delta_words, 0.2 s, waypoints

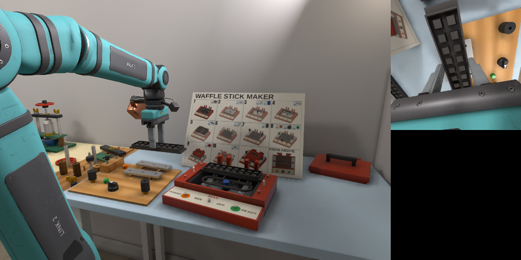R -141 245 825, -1 100 1, -35 0 -94, 50. Camera 368, -1 24 97, 100 2 0

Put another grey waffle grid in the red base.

R right 38 up 1 near 60 cw 2 close 24
